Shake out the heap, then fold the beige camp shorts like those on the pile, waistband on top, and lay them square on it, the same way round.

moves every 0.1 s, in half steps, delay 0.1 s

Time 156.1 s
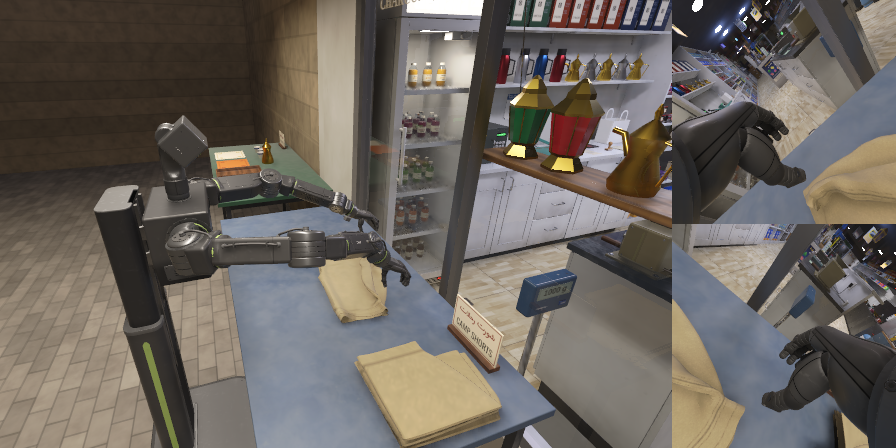C526 R553682508505600502596495529050t513508605i518570606m503570605r489571602l476572592e484613444 L541682606527596506407528477049t512492605i518430606m503430606r489429602l477427592e435624597

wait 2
R498496499
L494496498
Re501510504 Le501506498
Re499516502 Le500510500
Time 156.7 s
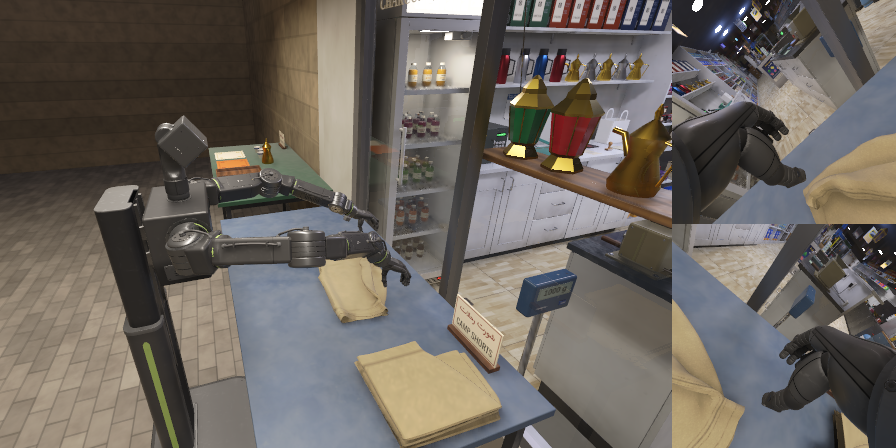C526 R553682508505600502596495529050t513508605i518570606m503570605r489571602l476572592e484613444 L541681606527596506407528477049t512492605i518430606m503430606r489429602l477427592e435623597

Re498522499 Le499516502
Re498524499 Le497520503
Re496528499 Le497526503
Re496530499 Le497528503
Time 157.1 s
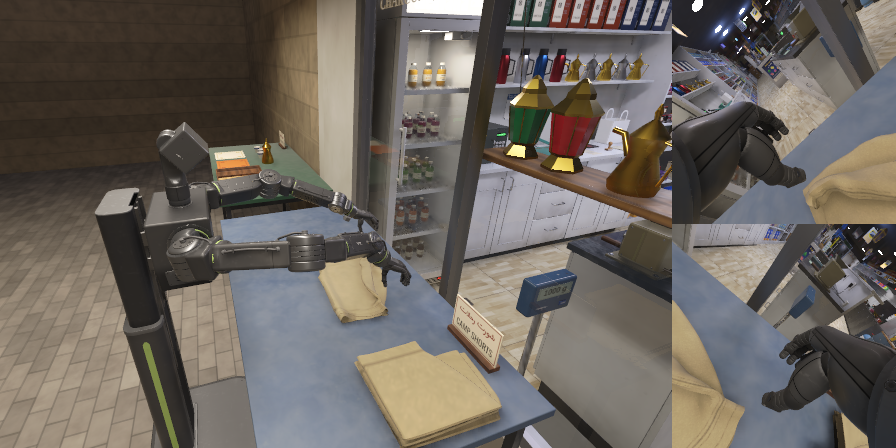C526 R553682508505600502596494529050t513508605i518570606m503570605r489571602l476572592e484615443 L540682606527596507407528477049t512492605i518430606m503430606r489429602l477427592e434625598

Re496534499 Le497530503
Re496534499 Le497532503
Re496534499 Le497532501
Re497532501 Le498532499
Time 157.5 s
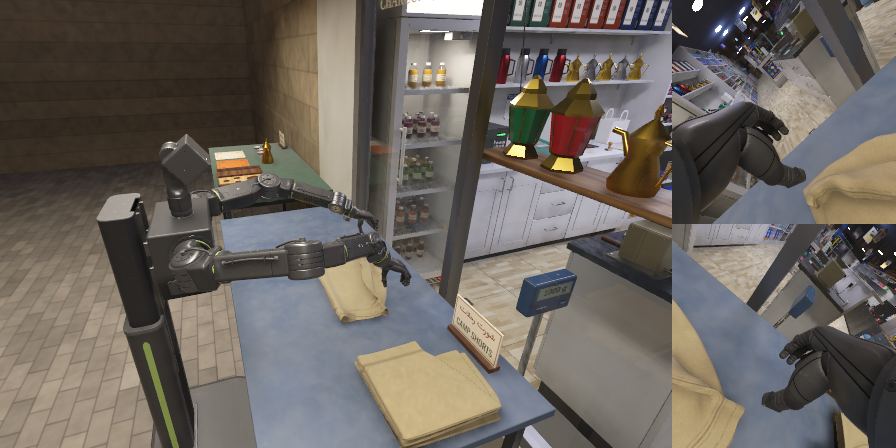C526 R553682507505600502596495529050t513508605i518570606m503570605r489571602l476572592e483619442 L540681606527596506407528477049t512492605i518430606m503430606r489429602l477427592e433628599

Re497532503 Le500530500
R497500501e497528503 Le501528498
Re499524504 L496498499
L496500499
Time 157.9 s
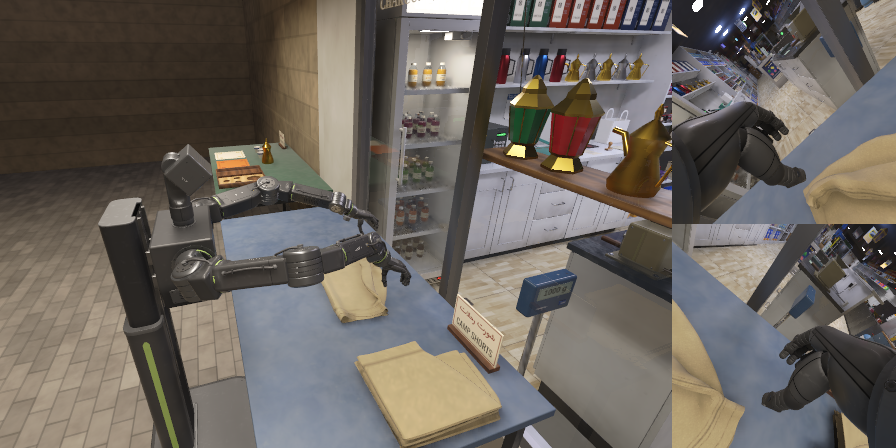C526 R553681508505600502596494529050t513508605i518570606m503570605r489571602l476572592e482624441 L540681606527596507407528477049t512492605i518430606m503430606r489429602l477427592e432632600

hold
hold
hold
R473506535503496492500t500499500i500501500m500501500r501501500l501501500 L485508484501504496500t500501500i500499500m500499500r500499500l500499500
R449512571505492485500t500498500i500502500m500502500r501502500l501502500 L474514472501506492500t500502500i500498500m500498500r500498500l500498500
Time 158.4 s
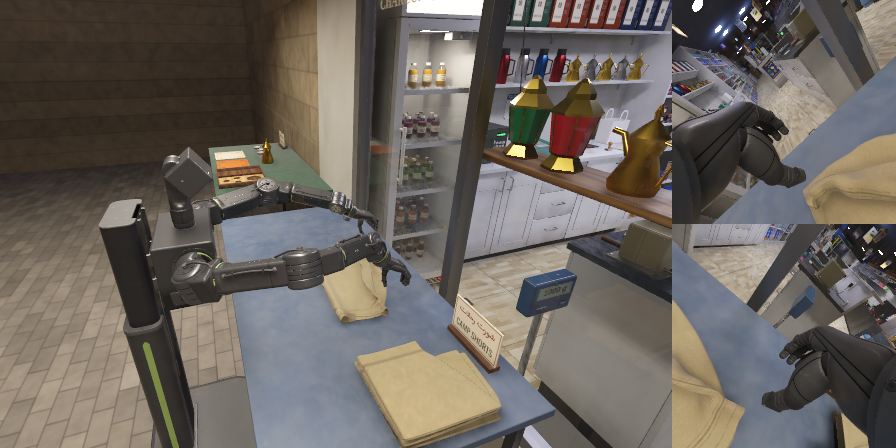C526 R553681508505600502596495529050t513508605i518570606m503570605r489571602l476572592e482625441 L540681606527596506407528477049t512492605i518430606m503430606r489429602l477427592e432634600

R431518599507488479500i500502500r500502500 L463522461501508490500r500498500
R424520607510486478500t500498500i500502500m500502500r500503500 L460526458502508488500t500502500i500497500m500498500r500498500l500498500
R428524602511486476500i500502500l500501500e506514543 L462530459502510488500m500498500
R435528594511486476500t500498500i500502500m500502500r500502500l500502499e505516544 L467530463500510487500t500502500i500498500m500498500r500498500l500498499
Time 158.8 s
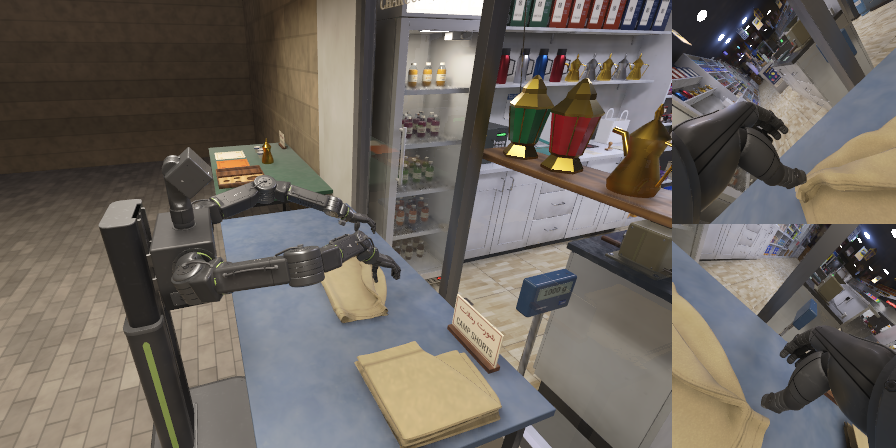C526 R546684520514599505593485533054t513506605i518572606m503572605r490573602l477574592e483625445 L536684601531595507407532480053t512494605i518428606m503428606r489427602l477425592e428633604

R441530581511484476500 L472530467500510487500
R449532571511484476500t500498500i500502500m500502500r500502500l500502499 L475532470500510487500t500503500i500498500m500498500r500498500l500497499
R458534557511484476500 L481532476503510486500
R469536546511486476500 L485536482502508488500
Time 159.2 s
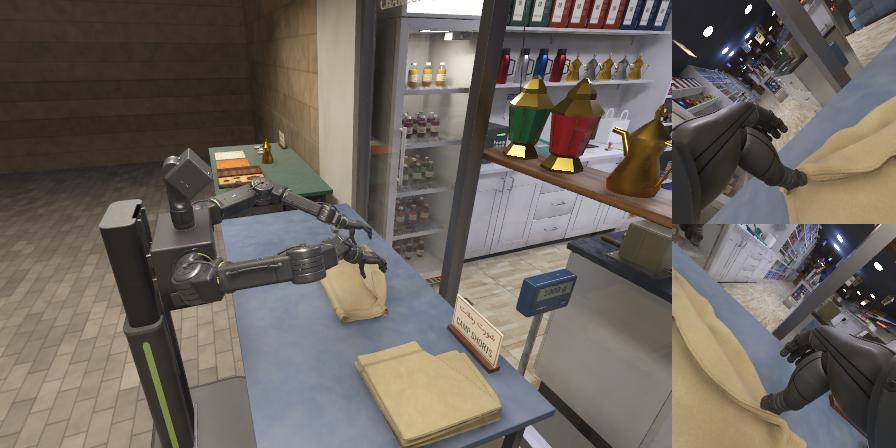C526 R538688533525596511588473538057t513505605i518574606m503574605r490575602l478574592e483628450 L533688596537593506409538485057t512495605i518426606m503426606r489425602l477426592e424637609

R477538534 L491536488e496536505
R485540524505494491500 L494538492499504496500e502530501
R490542517l499503499 L498538495501502498500
R491544514e503532522 L498540495
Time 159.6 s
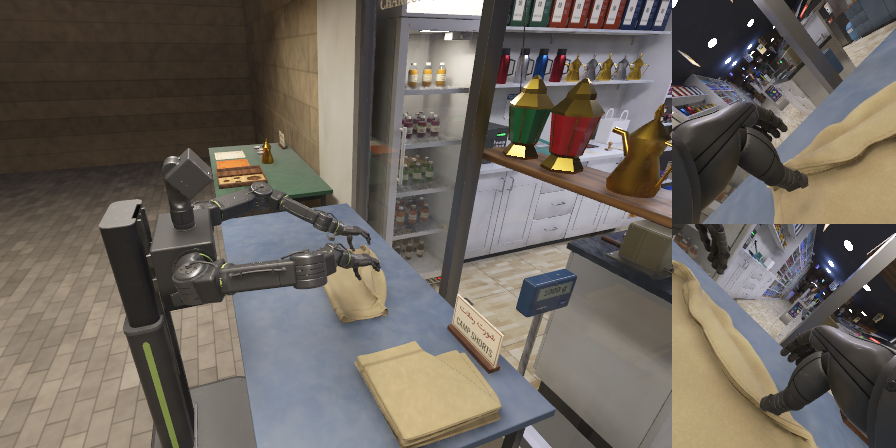C526 R533694541534592517582461543059t513504605i518575606m503575605r490576602l478574592e485635453 L531694594543590505411543489060t512497605i518424606m503425605r489424602l477423591e422643611

R492548510e502530524 L499542497
R495548507 L499542497
R497536503 L499530497
hold
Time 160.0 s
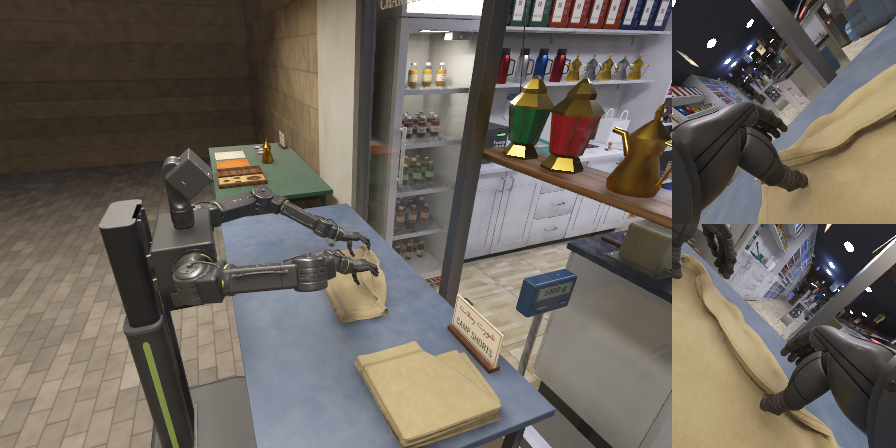C526 R532701543535592518581461543059t512503605i518575606m503575605r490576602l477575592e485639456 L531701593543590505411543489060t512497605i518424606m503425605r489424602l477423591e423647610

hold
L496500499
hold
hold
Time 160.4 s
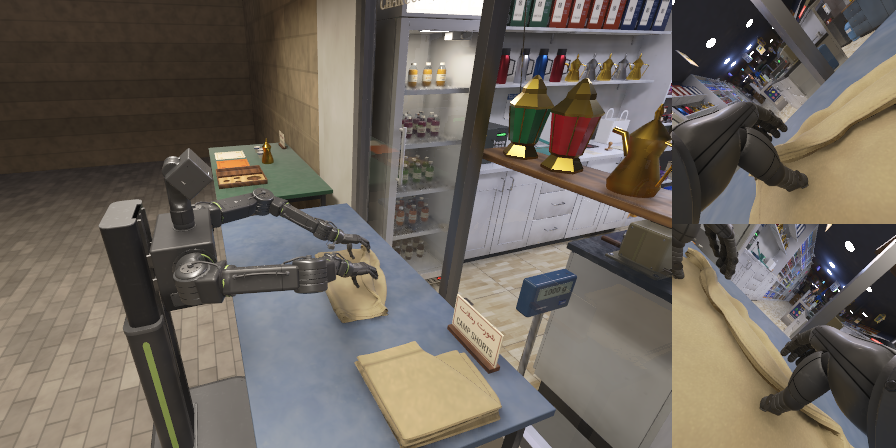C526 R532704543535592518581461543059t512503605i518575606m503575605r490576602l477575592e485641457 L531703593543590505411544489060t512497605i518424606m503425605r489424602l477423591e423649610

hold
hold
L501498498
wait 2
L501498498
hold
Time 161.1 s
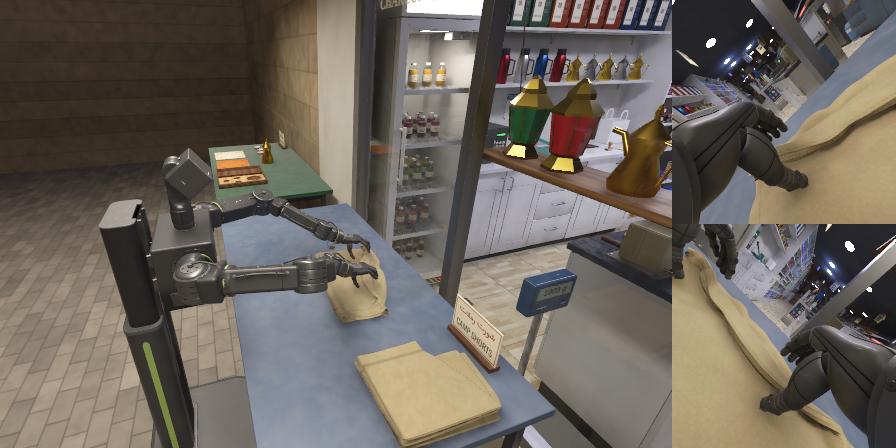C526 R532704543535592518581461543059t512503605i518575606m503575605r490576602l477575592e485641457 L531703593543590505411543489060t512497605i518424606m503425605r489424602l477423591e423649610

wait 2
R513498500 L508498501
R526498505 L518498502
R538500507 L526500505
R543500509 L530500506
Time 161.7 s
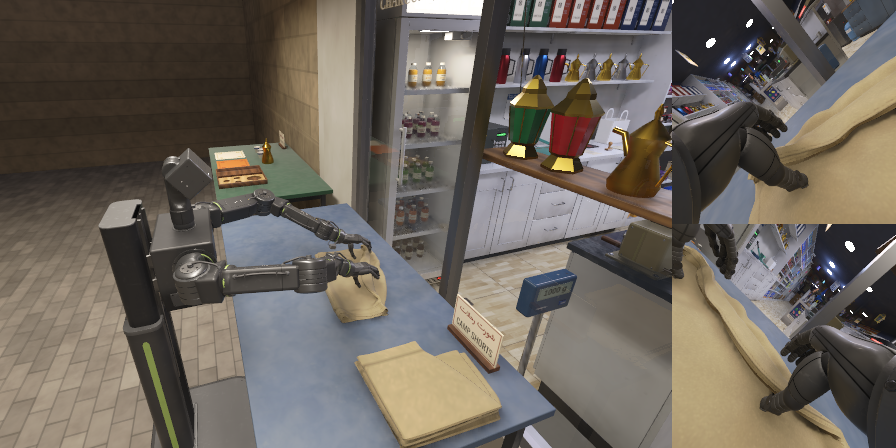C526 R534704543535592518581461543059t512503605i518575606m503575605r490576602l477575592e485641457 L532703593543590505411543489060t512497605i518424606m503425605r489424602l477423591e424649609

R546498508 L530500504
R545498510e496504528 L530498504
R543498509 L530498504
R543498509 L530498506
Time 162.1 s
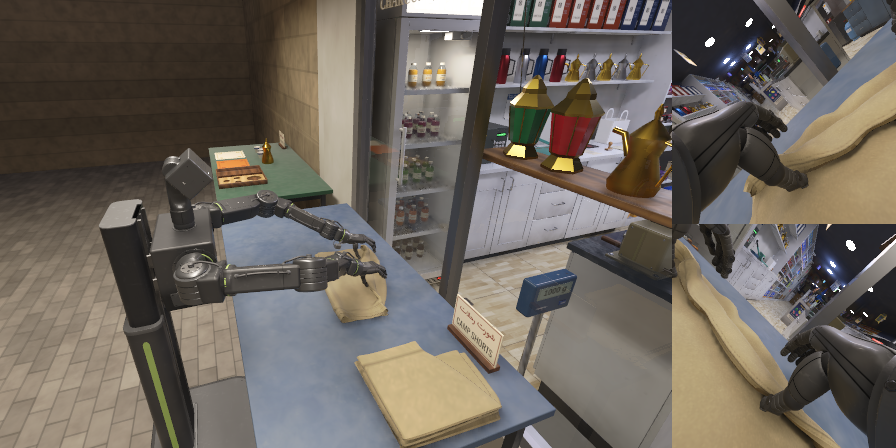C526 R542704545534592518581461543059t512503605i518575606m503575605r490576602l477575592e485642461 L538704595543590505410543489060t512497605i518424606m503425605r489424602l477423591e428649605

R543498509 L530498504
R542498507 L528498504
R530498506 L520496503
hold
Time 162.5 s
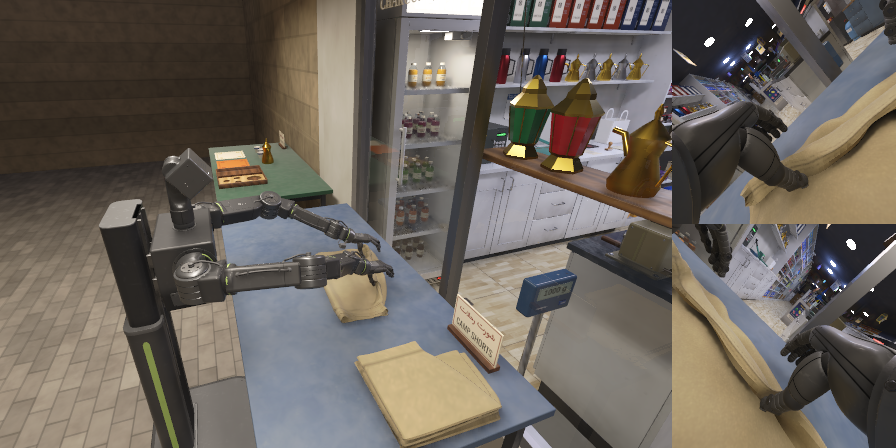C526 R548704547534592518581461543059t513503605i518575606m503575605r490576602l477575592e484643465 L543704596543590505410543489060t512497605i518424606m503425605r489424602l477423591e432649600

hold
hold
hold
hold
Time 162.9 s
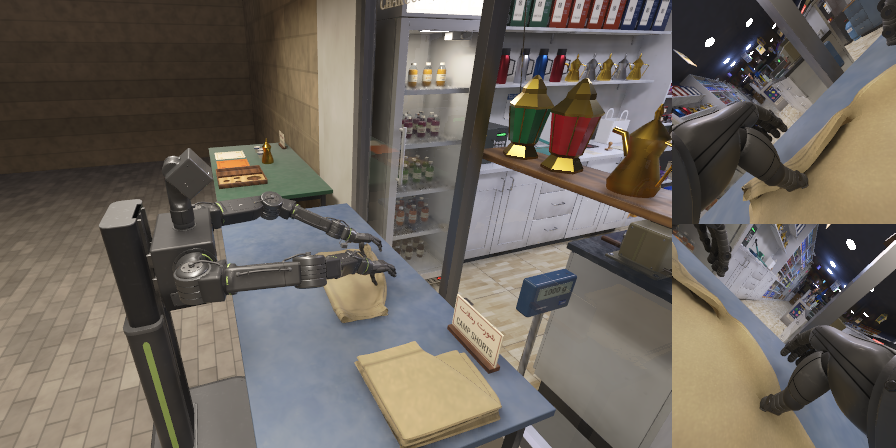C526 R550704547534592518581461543059t513503605i518575606m503575605r490576602l477575592e484644466 L544703596543590505411544489060t512497605i518424606m503425605r489424602l477423591e434649598

R499498497
hold
R499498496 L495500496
hold
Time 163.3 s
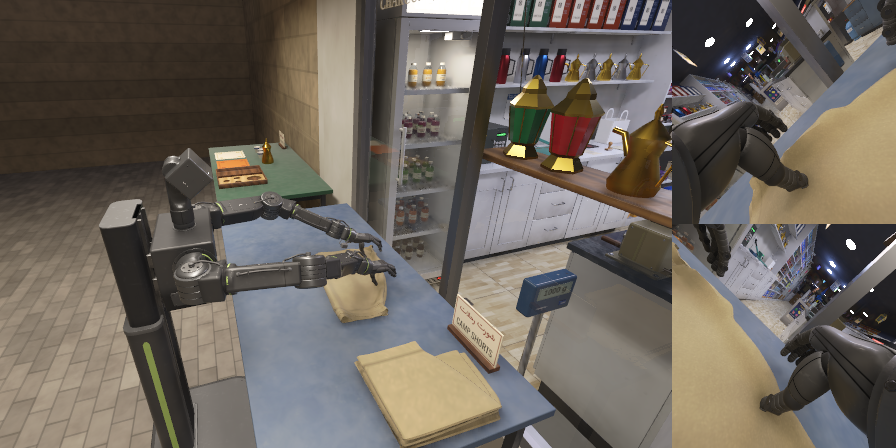C526 R550704547535592518581461543059t513503605i518575606m503575605r490576602l477575592e484644466 L544703596543590505411544489060t512497605i518424606m503425605r489424602l477423591e434649598

hold
hold
R497478497497496501500 L494480500499506504500
R496458494495490502500 L490462499500512506500
R494446492494488504500 L485450499499516508500
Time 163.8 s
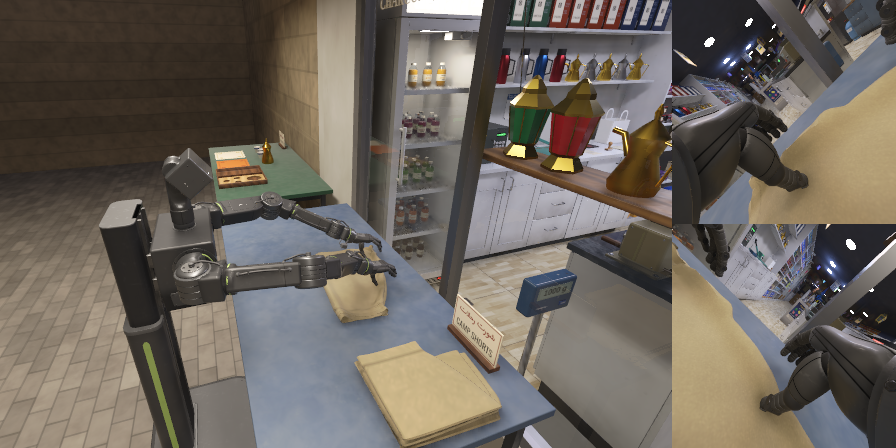C526 R550704547535592518581461543059t513503605i518575606m503575605r490576602l477575592e484644466 L544704596543590505411543489060t512497605i518424606m503425605r489424602l477423591e434648599

R491448488494486504500e499450491 L482452498500516511500e512418479
R492452487494486506500e496454492 L481454500500514511500
R493456485492486506500 L478456496500514511500
R492458480492484506500 L474454491500516511500
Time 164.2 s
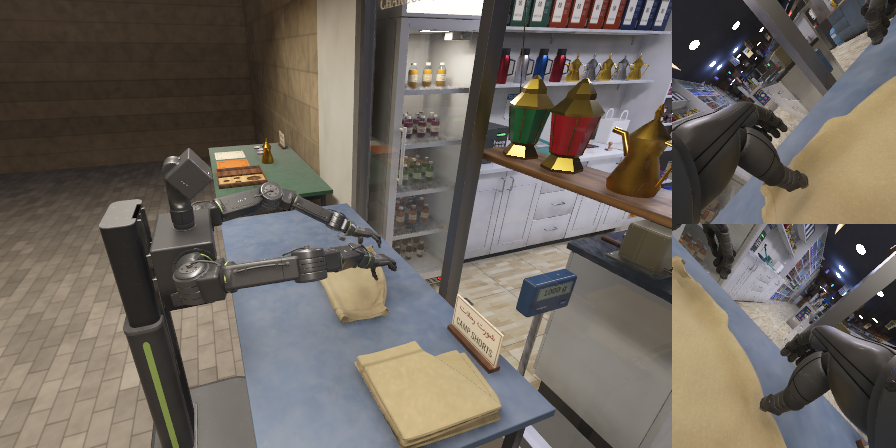C526 R550696546531593517579464550059t513503605i518575606m503575605r490576602l477575592e484636464 L542697596538592501408538498060t512497605i518424606m503425605r489424602l477423591e435637597

R490462475490476503500e500472470 L466458482502524511500
R489468466489468500500i500501500e501476460 L459458471504532512500
R489474454487462500500i500500499e502484448 L452462457506538513500
R491476442488460498500e500484441 L446462443506540513500
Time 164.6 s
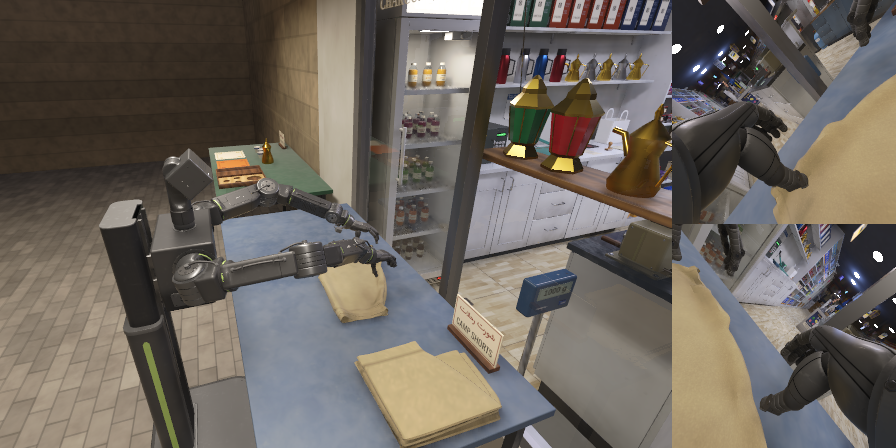C526 R549691543528595516575469559059t513503605i518575606m503575605r490576602l477575592e484631459 L539691595533594499406533506060t512497605i518424606m503425605r489424602l477423591e430635602

R488478432488460498500e498486434 L438464429509540512500
R489478424489460496500i500500501r500499500 L434464417509540512500
R486480419487458495500i500500501 L431468407509540512500
R488482415487458495500 L430470399508540513500
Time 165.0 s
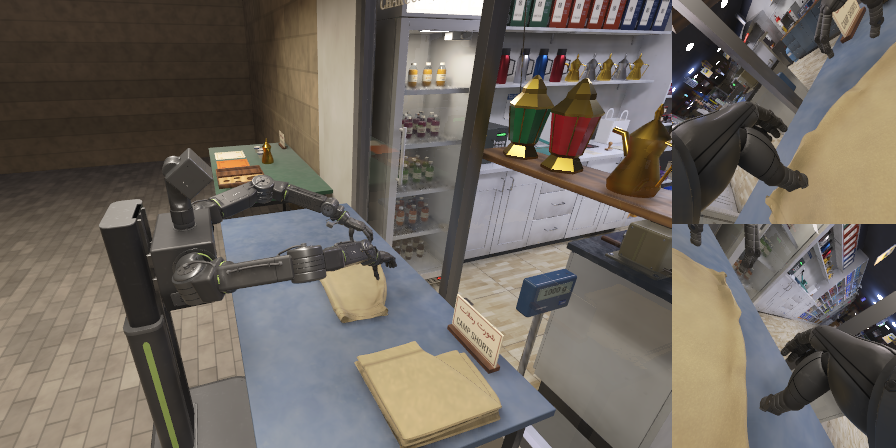C526 R547687533525596514558473577059t513503605i518576605m503575605r490576602l477576591e483628449 L529685585526597496408526529060t512497605i518424606m503425605r489424602l477423591e425632607

R488486415486458497500 L429474394508540513500
R489488418486458497500t500499500i500501500l500501500 L433476391508540513500
R489490424486458497500t500505500i500498500m500498500 L437480391508540513500e509480486
R488490432489456496500t500501500i500499500m500499500 L443482391508540513500
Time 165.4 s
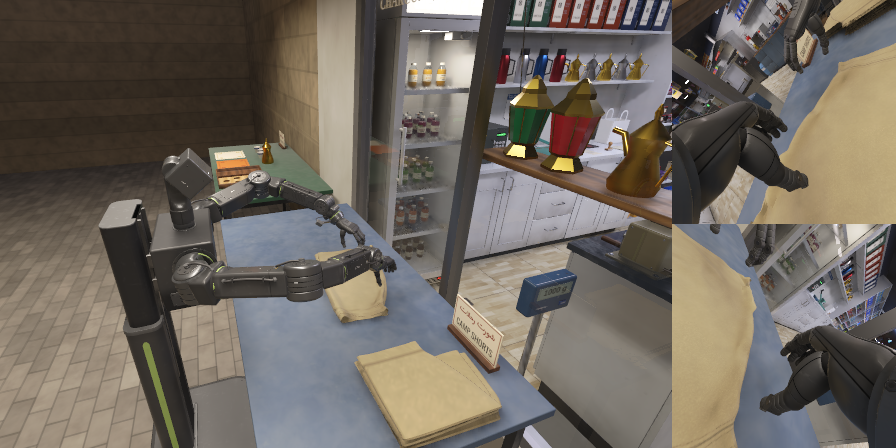C526 R546685520524596513540478589059t513503605i518576606m503575605r490575602l477576591e482632435 L519681569519598496415518549060t512497605i518424606m503425605r489424602l477423591e423629608

R490492445489456496500t500507500i500497500m500498500 L453486394510540514500
R490494456489458496500t500498500i500501500m500501500 L462492399508538513500
R491498467491466497500i500501500 L470496405509534512500
R489500477492474497500 L477502409506530506500
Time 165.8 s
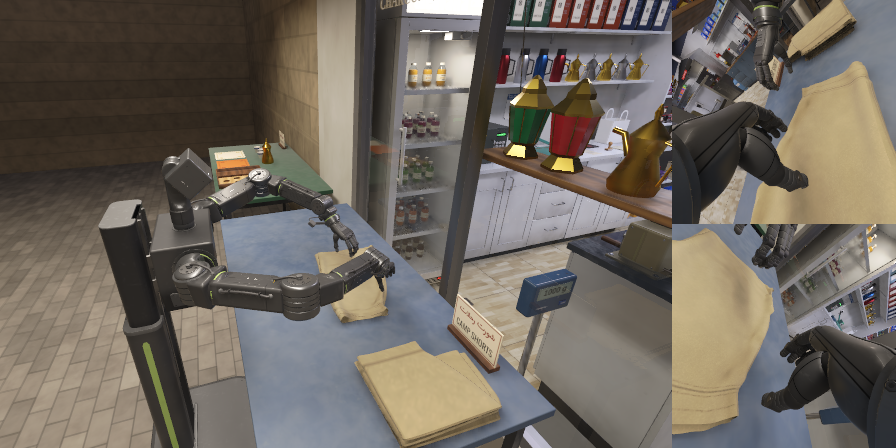C526 R545684511523597512521483596054t513507605i518574606m503574605r490575602l477577591e481638429 L512679554512599498424511564060t512497605i518424606m503425605r489424602l477423591e425626605

R489504483494480498500 L481506410507528505500e539500457
R488506485497482497500 L484512409506526502500e537502456
R490512486497484497500 L486516408506526502500e542504449
R490516486497484497500 L489522405506526502500e543512445
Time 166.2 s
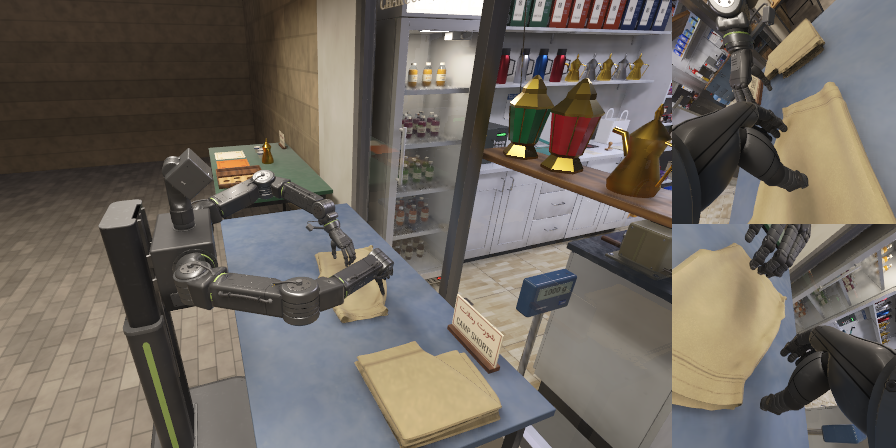C526 R543684507523597512506487599058t512504605i518575606m503575605r490575602l477577591e481640427 L509679540508600500436505576060t512497605i518424606m503425605r489424602l477423591e431626599

R491518488497484497500 L494526404506526502500e545518440
R491522490497484497500 L496530403506526502500e545520433
R491526490497486497500 L499536402506526500500
R492528493497484497500 L501540401506524500500
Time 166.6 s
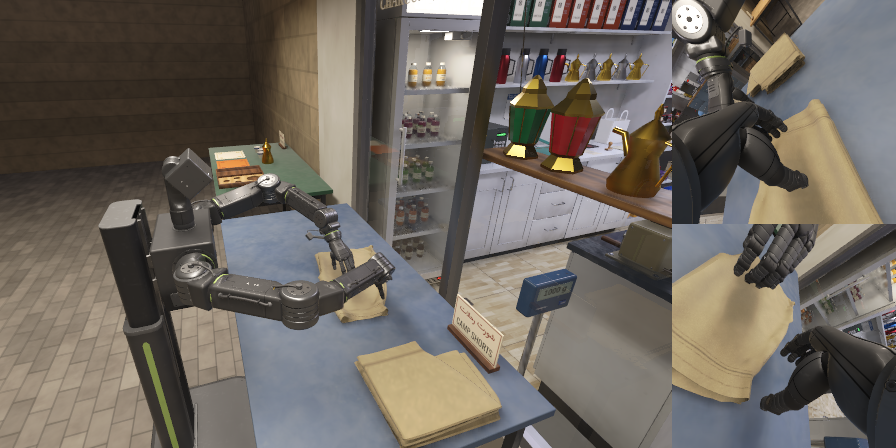C526 R542687505523596513496488599058t512504605i518575606m503575605r490575602l477577591e481642427 L507683524506600503449501586060t512497605i518424606m503425605r489424602l477423591e437627590

R492532493497484497500 L506544400506524500500
R493534495496484499500 L510548400506524500500
R494536498497484497500e505516515 L517550400506526500500
R494536498497486497500 L516550406504524499500
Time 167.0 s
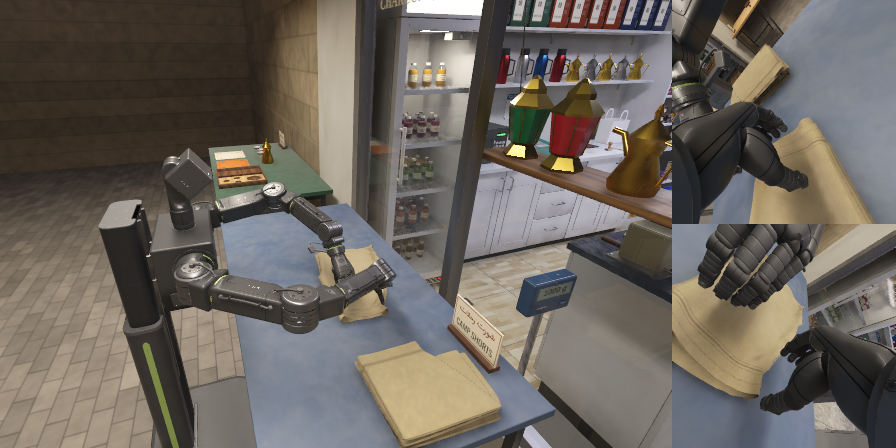C526 R542692504524596513487490599058t512504605i518575606m503575605r490575602l477577591e481645427 L509690508506600506460497592060t512497605i518424606m503425605r489424602l477423591e444633577

R496524499499490497500 L512536432502518501500e523558423
hold
R497504501
hold
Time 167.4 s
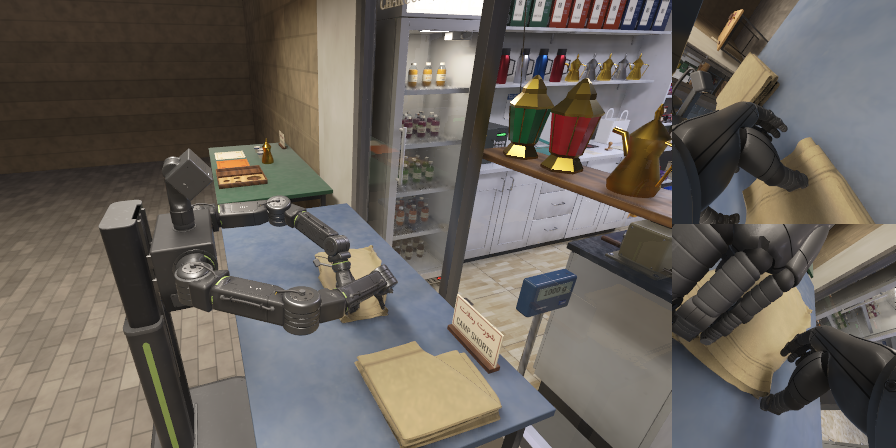C526 R541697503524596514481491598058t512504605i518575606m503575605r490575602l477577591e481647428 L511697496506600507471495595060t512497605i518424606m503425605r489424602l477423591e449641565

hold
hold
hold
hold
R495498502 L499498504
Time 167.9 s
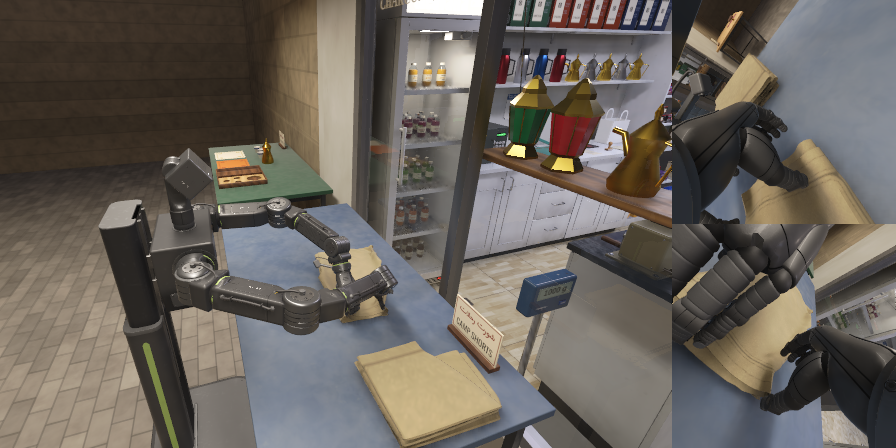C526 R541697503524596514481491598058t512504605i518575606m503575605r490575602l477577591e481647428 L511697495506600507471495596060t512497605i518424606m503425605r489424602l477423591e449641564

R494496504
L498498506
L499498504
hold
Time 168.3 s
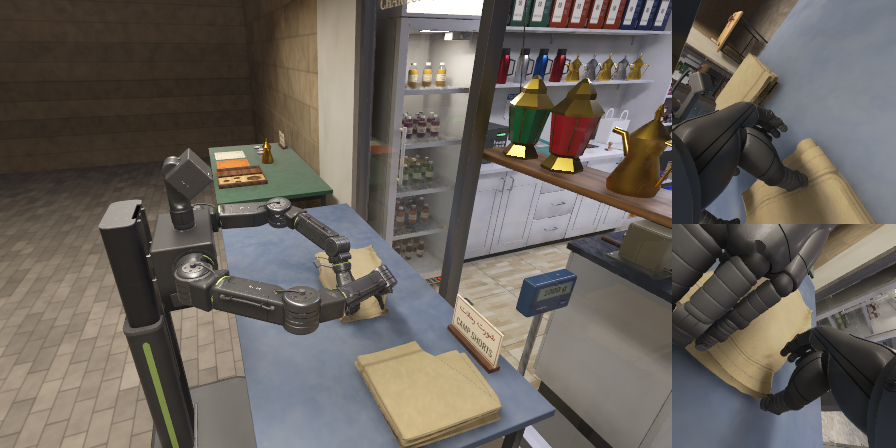C526 R541697504524596514481491598058t512504605i518575606m503575605r490575602l477577591e481647428 L511697496506600507471495596060t512497605i518424606m503425605r489424602l477423591e449642564

hold
hold
R497516501 L497516501
R497534501e501512509 L497534501e501538496
R497546501e502526513 L499546502e501552498
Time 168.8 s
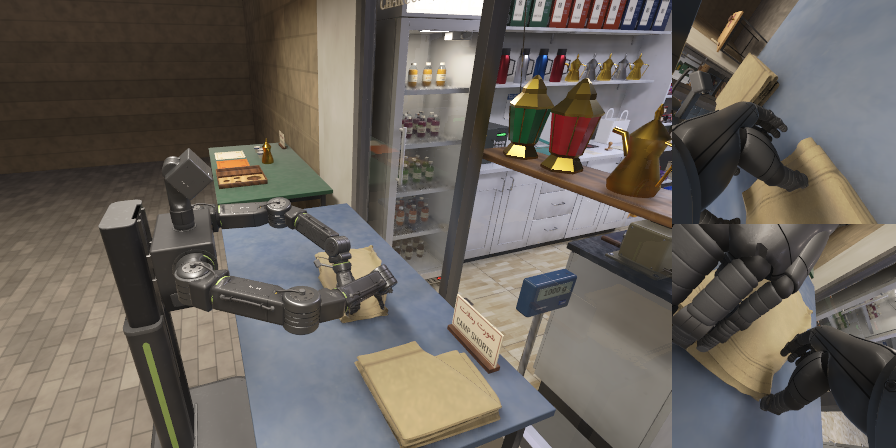C526 R541697504524596514481491598058t512504605i518575606m503575605r490575602l477577591e481647428 L512697496506600507471495596060t512497605i518424606m503425605r489424602l477423591e449642564

R499546502 L499548502e501558492
R499540502 L499540502e498550493
R497534501 L497534501e498542493
R496526501 L496526501e498536495
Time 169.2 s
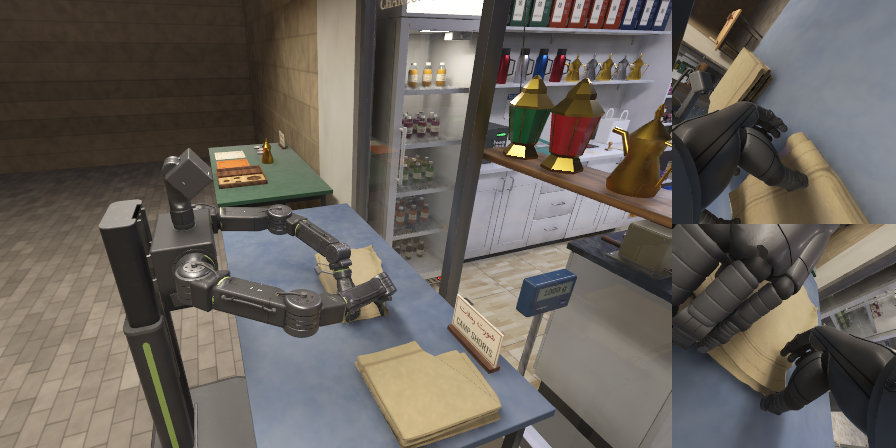C526 R541705504524596514481491598058t512504605i518575606m503575605r490575602l477577591e481650429 L512704496506600507471495596060t512497605i518424606m503425605r489424602l477423591e449649564

R496520501 L496520501e498530495
R497514501 L497516501
R497512501 L497512501
R497508501 L497510501
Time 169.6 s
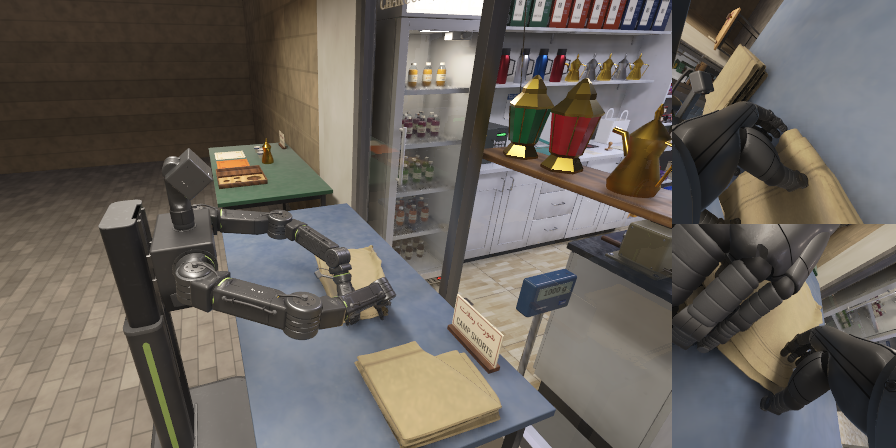C526 R541708504524596514481491598058t512504605i518575606m503575605r490575602l477577591e481652430 L512708496506600507471495596060t512497605i518424606m503425605r489424602l477423591e448654564

R497506501 L497506501
hold
hold
Rt501502500i500499500m500498500r500498500l500498501 L499504504t501499500i500501500m500502500r500502500l500502501
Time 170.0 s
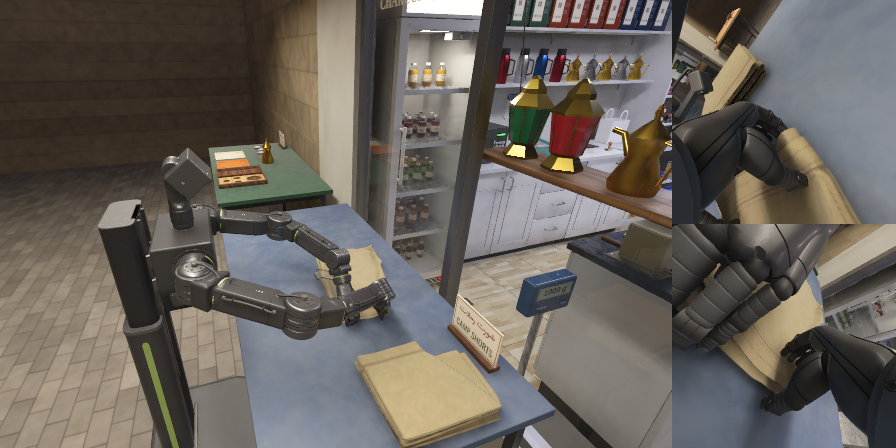C526 R541709504524596513481491598059t512504605i518575606m503575605r490575602l477577591e481653430 L512709496506600507471495596060t512497605i518424606m503425605r489424602l477423591e448655563

R499506504t501505500r500495500l500495501 Lt501497500m500501500r500505500l500505501
Rt502520499i500491500m500494499r500495500 L498504506t501482499i500509500m500505499
R497504508t502528496i500486499m500493499r500496500l500497500 L497504508t502473497i500514500m500508499r500504500l500503500
R497504508500500500500t504539490i499480497m500489498r500496500l500497499 L497504508t503462491i500522498m500512498r500503500l500503500
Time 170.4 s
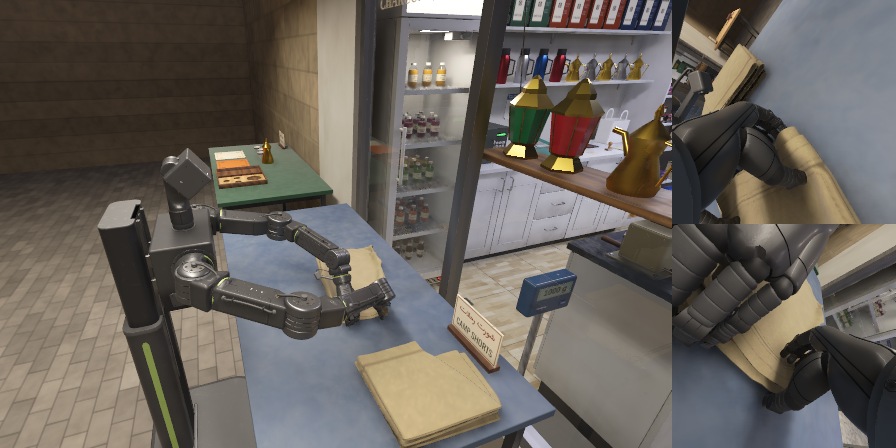C526 R541709504524596513481492598046t511512605i518570606m503571605r490571602l477571592e481653431 L512709496506600507471495596050t512491605i518427606m503428605r489429602l477428592e448655563

R497504508t505538483i499475494m501484497r500492500l500492500 L495504507t505459483i499527494m500516497r500508500l500507500
R496502505t503521491i500480495m500486498r500488500l500489500 L495504507t503472487i499521494m500515497r500512500l499512500
R496502505t501505498i501488497m500491499r500489500l500490500 Lt501489495i500512497m500511499r500511500
R496502505498500499500t500497502i501494499m500498500r500495500l500496500 L495500507t500499500i501507498m501503500r500506500
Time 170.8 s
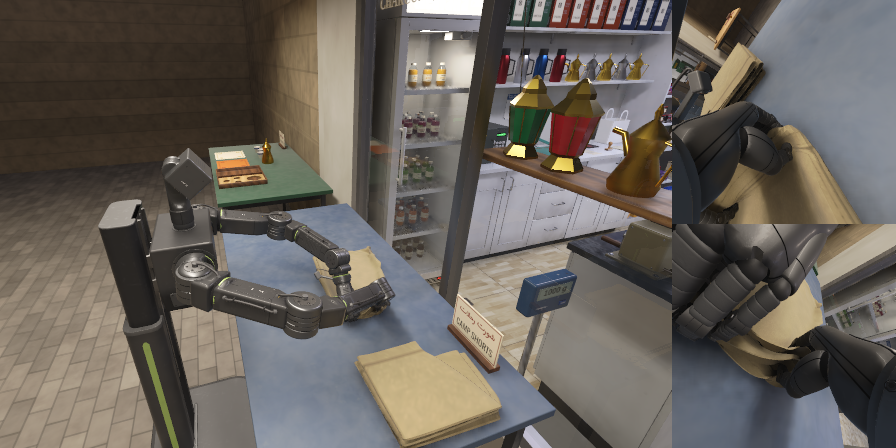C526 R541709505524596513481491598000t515542597i517555603m503556603r490560603l477562592e482653431 L512710497506600507471495596003t514460597i517445604m503444603r489439602l477438592e448655564

Rt499486506i500501501m500503501r500501500l500501500 L495500507t499511505i501500501m501498502r501500500l501500500
R496502505t498478507i500507502m500506502r500504500l500504500 L495500509t498521506i500494501m500494502r500496500l500496500
R496502505t498481505i500506502m500504502r500502500l500502500 Lt498520506i500495501m500496502r500498500l500498500
R495502507497500501500i501506502 L497502508t499518504
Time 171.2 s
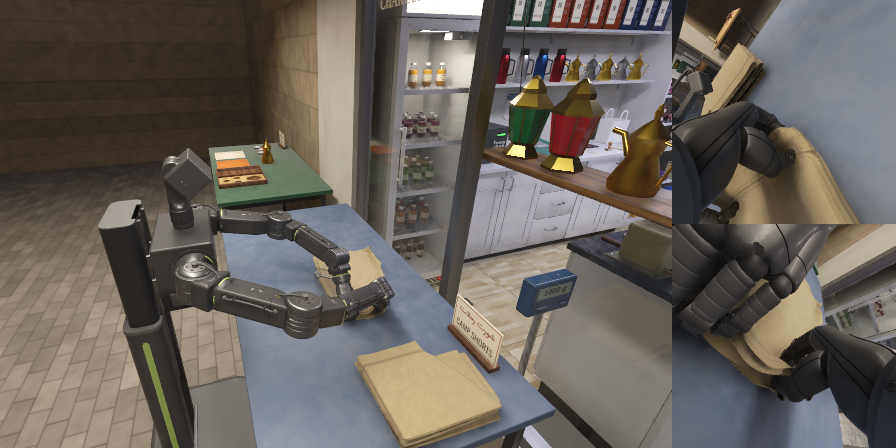C526 R541709506524596513481491598019t513525603i517555604m503559605r490560603l477562592e482653431 L511709498506600507471495596016t513470602i518442605m504441605r490440602l477438592e448655565

R497504508t500498500i501502501m500498500r500497500l500498500 L497502509t500509502i500502500m500503500r500503500l500502500
R497504508t500506500i500500501m500499500r500494500l500494500 L497504509498500499500t501497500m500502499r500506500l500506500
R497504508t501516497i500496499m500497499 L497504509t502485496i500507498m500504498
R497504508498500499500t503529490i500489497m500494498 L497504509t503473489i500514496m500507497
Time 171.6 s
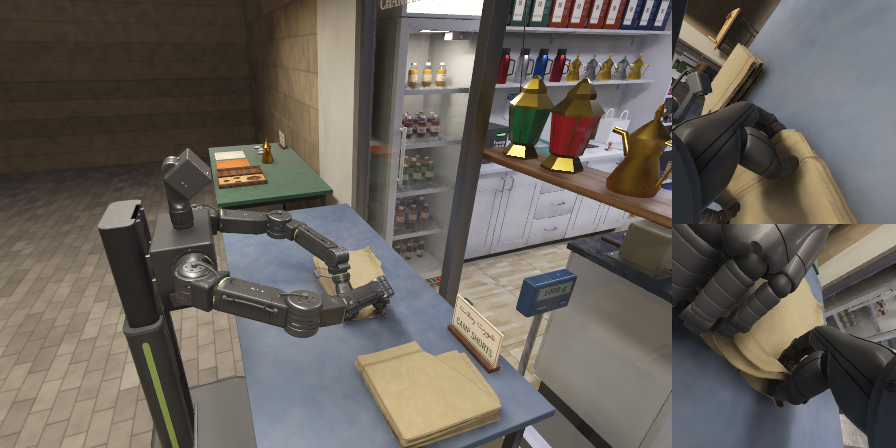C526 R541709506524596513481492598023t513522604i517555605m503558605r490557603l477559592e482653432 L511709499506600507471495596021t512476603i518442605m504442605r490442602l477440592e448655566

R498504506t505537479i500482492m500489496r500498500l500497500 Lt505465480i499520493m500510497
R497502503t505530480i500482492m500490496r500497500l500497500 L498502506i499517493m500510497r500502500l500502500
R496504505498500499500t504527482i499482493m500491497l500497500 L496502505t505476485i499518493r500503500l500503500
Ri498481492r500497500 L497502508i500519492m501510496r500503500l500503500
